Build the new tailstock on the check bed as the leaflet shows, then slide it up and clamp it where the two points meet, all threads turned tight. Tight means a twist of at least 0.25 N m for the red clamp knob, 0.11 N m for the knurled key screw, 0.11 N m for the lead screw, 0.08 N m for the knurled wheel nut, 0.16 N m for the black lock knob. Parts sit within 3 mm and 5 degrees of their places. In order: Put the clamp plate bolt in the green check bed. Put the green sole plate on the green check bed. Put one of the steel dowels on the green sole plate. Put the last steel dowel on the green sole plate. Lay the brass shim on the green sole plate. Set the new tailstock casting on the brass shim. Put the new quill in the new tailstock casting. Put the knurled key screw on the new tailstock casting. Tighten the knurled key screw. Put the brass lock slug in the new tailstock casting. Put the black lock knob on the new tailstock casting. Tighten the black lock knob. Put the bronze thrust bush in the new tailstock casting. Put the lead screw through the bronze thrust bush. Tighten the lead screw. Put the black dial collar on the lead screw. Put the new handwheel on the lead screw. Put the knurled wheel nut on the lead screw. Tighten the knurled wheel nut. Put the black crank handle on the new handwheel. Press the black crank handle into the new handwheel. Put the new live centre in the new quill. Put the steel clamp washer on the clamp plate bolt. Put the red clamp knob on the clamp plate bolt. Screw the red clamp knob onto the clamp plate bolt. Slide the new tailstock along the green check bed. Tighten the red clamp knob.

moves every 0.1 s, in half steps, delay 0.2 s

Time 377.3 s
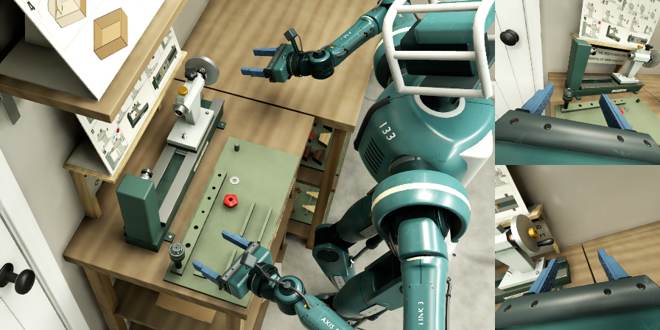C553 R514784559415534541543499590074e616757586 L490782411427527562565500576086e580747324

R498498496
hold
hold
hold
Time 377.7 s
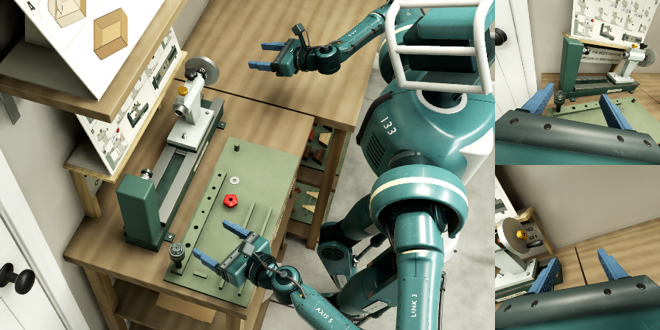C553 R517784563416534543545499589074e620757588 L490782415428527564566499575086e578747326

hold
R497502499500496500460 L489516500499490498472
R496504500501490502460 L478532501498482495500e483534510
R493504499501488502460 L474538501498480495500
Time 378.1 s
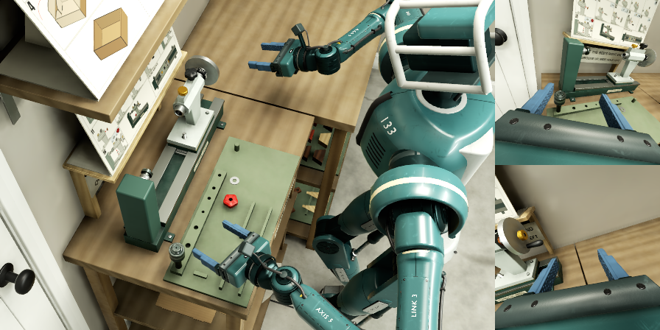C553 R517784563416534543545499589074e620757587 L490782415428527564566499575086e578747326

R493504499499488503460 L477542502498480495500
R490506498499484503460 L475546502497476493500
R486510498502470504467 L461566502495466489500
R479514496501458506500 L457576502494460487500
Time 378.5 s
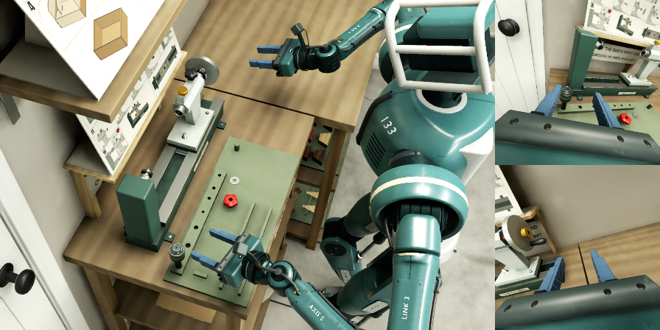C553 R515785563413533536538500593045e621752589 L485790416421530553555498584058e575757329

R477518493501452506500 L473550503497474493500
R479518492501452506500
R486514493500462504500
R492510497501474502500
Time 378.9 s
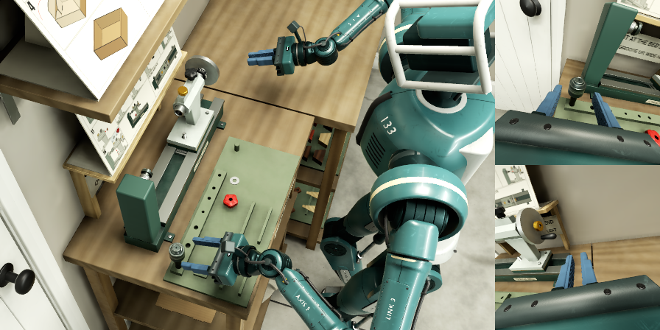C553 R511788562405528510510500599012e620736591 L477803417413538532534499594058e571775339

R496506500500486500500
L500500500
hold
hold
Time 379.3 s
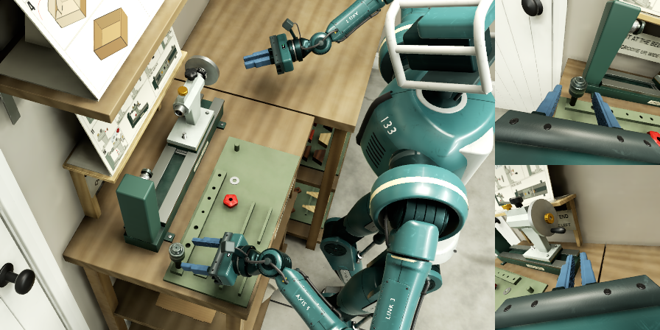C553 R509790561404527489489500599012e619733592 L477803417413538532534499594058e571775340

L495504502e499510507
L489506505e496514511
L484508507e490514513
L479512507e487514515
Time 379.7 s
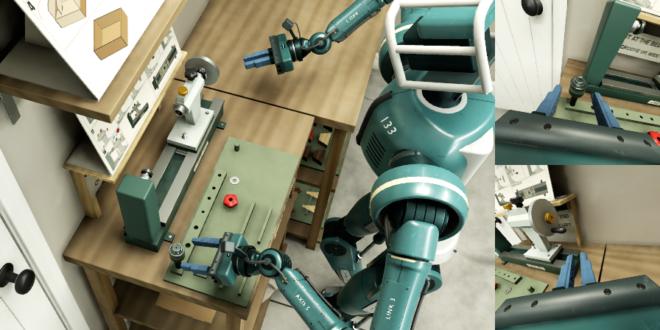C553 R509790561404527489488500599012e619733592 L477803417413538532534499594058e571776340

L477512508e487514515
L477512508e486514517
L480512509
L480512509
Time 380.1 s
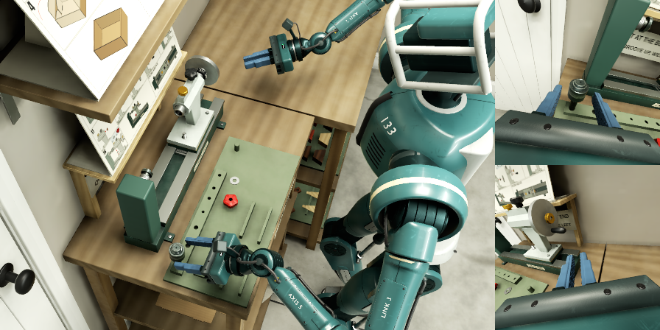C553 R509790561404527489489500599012e619733592 L472805418413538532534498594058e568779343

L483510506
L488506503
L495504502
hold
